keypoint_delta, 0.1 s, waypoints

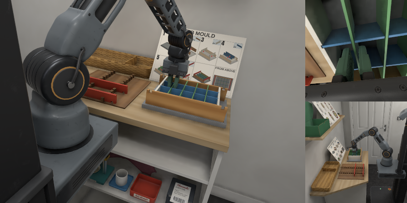R 120 330 817, 0 100 1, 95 0 -30, 13. Base. Camera 415, 5 46 89, 99 -11 0

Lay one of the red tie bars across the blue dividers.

R430450490491500489509500511 B500500500
